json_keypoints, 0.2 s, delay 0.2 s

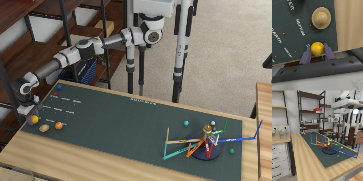R 765 -467 31, 0 -1 -100, 100 -4 0, 42. Base. Camera 1542 305 1086, -72 -21 -66, -29 96 0
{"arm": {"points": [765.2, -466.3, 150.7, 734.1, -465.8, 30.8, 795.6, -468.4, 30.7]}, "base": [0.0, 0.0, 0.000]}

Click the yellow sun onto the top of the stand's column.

{"arm": {"points": [764.3, -463.4, 164.9, 738.2, -463.3, 44.9, 789.8, -465.1, 44.8]}, "base": [0.0, 0.1, 0.000]}
